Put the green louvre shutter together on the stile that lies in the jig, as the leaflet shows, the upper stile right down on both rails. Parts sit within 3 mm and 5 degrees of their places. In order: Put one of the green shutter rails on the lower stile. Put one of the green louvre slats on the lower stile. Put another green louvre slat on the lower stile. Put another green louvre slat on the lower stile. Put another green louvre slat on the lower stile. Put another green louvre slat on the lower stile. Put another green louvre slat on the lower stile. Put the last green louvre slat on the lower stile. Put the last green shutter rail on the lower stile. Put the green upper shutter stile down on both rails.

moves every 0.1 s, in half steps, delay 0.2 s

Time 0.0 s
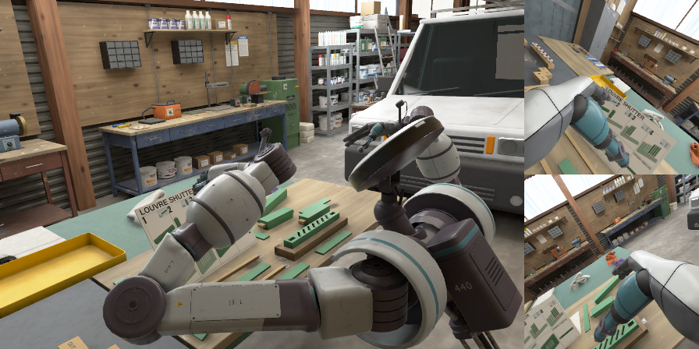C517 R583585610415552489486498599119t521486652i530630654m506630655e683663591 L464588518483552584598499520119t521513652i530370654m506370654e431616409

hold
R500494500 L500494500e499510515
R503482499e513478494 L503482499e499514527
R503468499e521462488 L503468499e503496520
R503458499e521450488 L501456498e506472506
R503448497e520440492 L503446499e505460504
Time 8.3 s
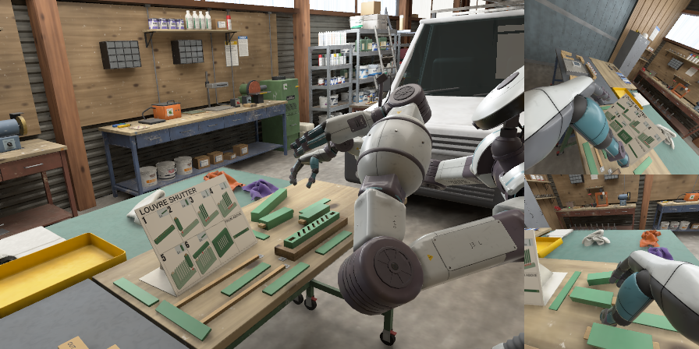C517 R530637648461583461430500571065t522515653i530601655m506601654e675637650 L533557504453552571583499555119t521513652i530370654m506370654e543594396

R457564508505498498500e463526478
R475552506503500499500e480522484
R490536505e494516492
R499520502502500501500
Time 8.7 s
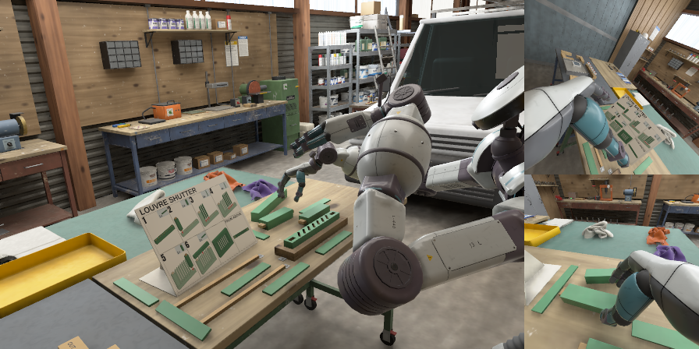C517 R519651649466586463428501569065t522515653i530601655m506601655e666642646 L532557504453552571583499555119t521513652i530370654m506370654e543594395

R502508501
hold
hold
hold
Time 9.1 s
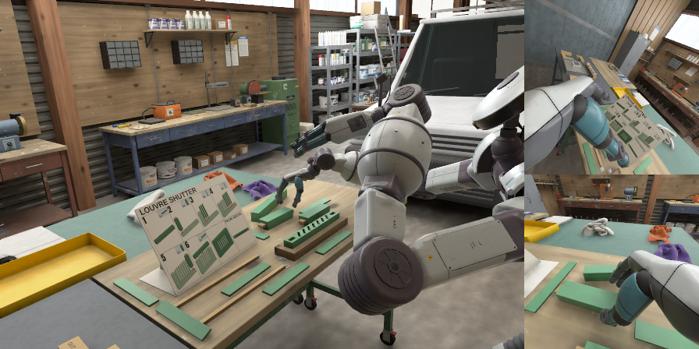C517 R518655650466587464428500569065t522515653i530601655m506601655e667643645 L532557504453552572583499555119t521513652i530370654m506370654e543594395

R498508499
R496518499
R492528493
R489532490
R488534487
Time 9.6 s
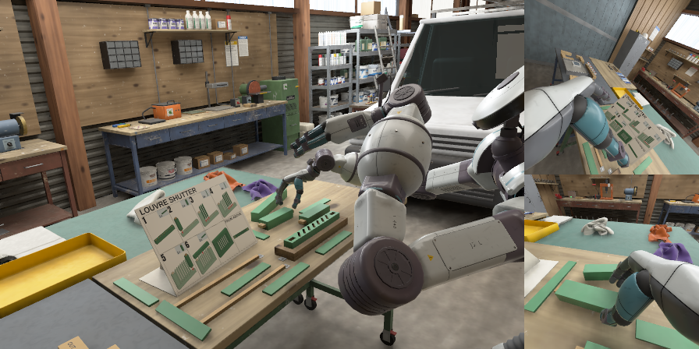C517 R518658650466587464428500569065t522515653i530601655m506601655e666645644 L532557504453552572583499555119t521513652i530370654m506370654e543595395

R488532487
R489526488
R491520490
R493514495
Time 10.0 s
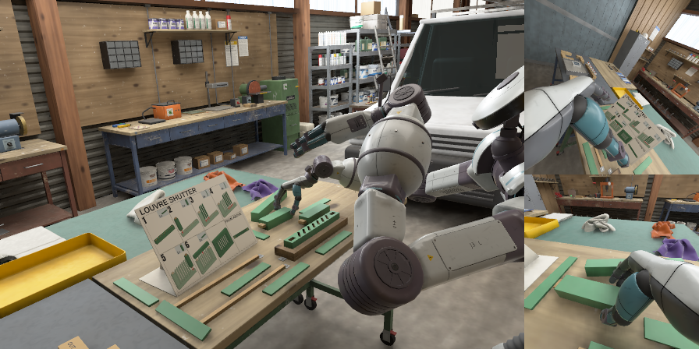C517 R515665647466587464427500569065t522515653i530601655m506601655e665647643 L532557504453552571583499555119t521513652i530370654m506370654e543595395

R497510497
hold
hold
Rt500503500i500497500m500496500
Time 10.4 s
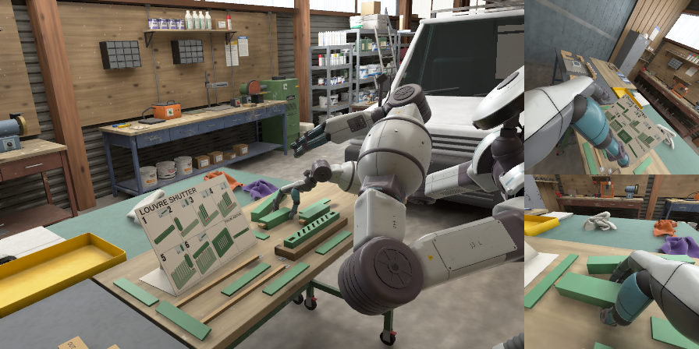C517 R514667646465587464428500569065t522515653i530601655m506602654e664648642 L532557504453552572583499555119t521513652i530370654m506370654e543595395

R498502499t500504500i500495500m500495500
Rt500504500m500495500
Rt500504500i500494500m500495500
Rt500504500i500494500m500495500
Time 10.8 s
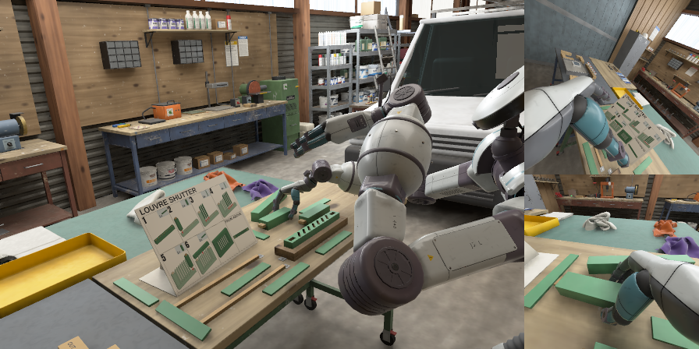C517 R514667646465587464428500569058t522519653i530597655m506598654e664648642 L532557504453552572583499555119t521513652i530370654m506370654e543595395

Rt500504500i500494500m500495500
Rt500504500i500499500m500495500
Rt500504500m500495500
Rt500499500m500495500
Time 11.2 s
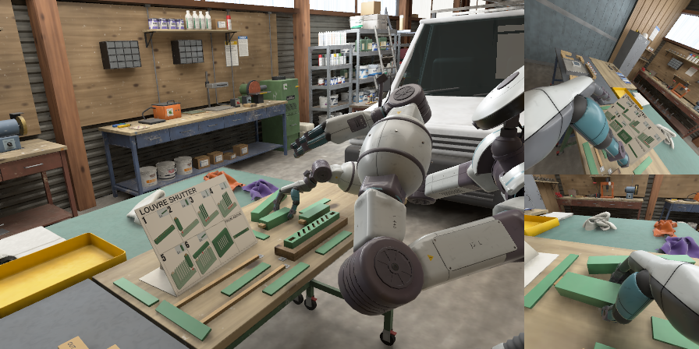C517 R514667646465587464428500569049t522523653i530591655m506592654e664648642 L532557504453552572583499555119t521513652i530370654m506370654e543595395

Rt500504499i500495499m500499500
Rt501515498i500488498m500496499
Rt502526494i500482496m500493498
Rt502529493i500481495m500492497
Rt502529493i500480495m500490497
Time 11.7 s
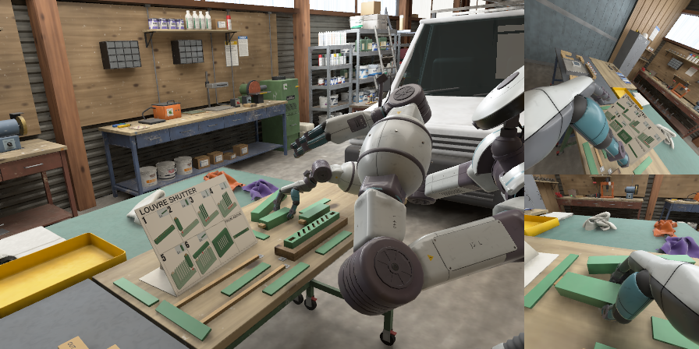C517 R514668646465587464428500569044t522525653i530590655m506590654e664648642 L532557504453552572583499555119t521513652i530370654m506370654e543595395

Rt502528493
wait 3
R500498500
R500494500
R500486500
R500474500
R500462500
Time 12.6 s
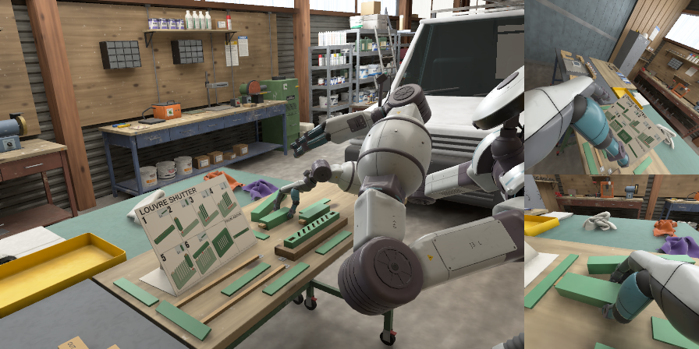C517 R514666646466587464428500569044t521525653i530589655m506590654e664648642 L532557504453552571583499555119t521513652i530370654m506370654e543595395

R502448501
R502442501
R499442502e488484504
R500452500
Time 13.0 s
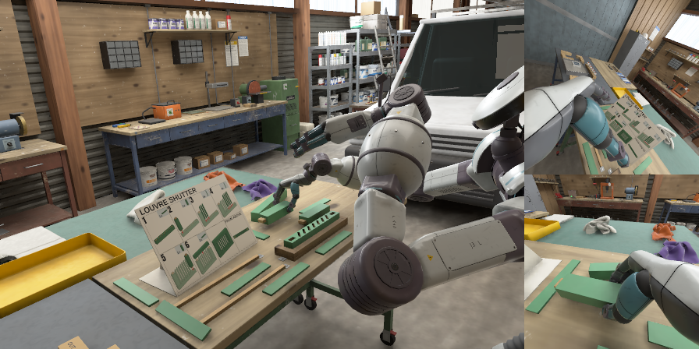C517 R514656646465587464428500569044t521525653i530589655m506590654e662644644 L532557504453552572583499555119t521513652i530370654m506370654e543594395

R500466500
R500480500
hold
Rt504528493i499480495
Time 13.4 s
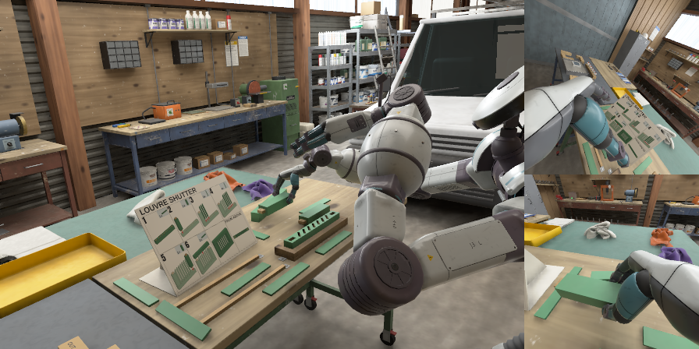C517 R514649646466587464428500569044t521525653i530589655m506590654e661642644 L532557504453552572583499555119t521513652i530370654m506370654e543595395

hold
hold
R499494496503496499500
R500488487506492496500
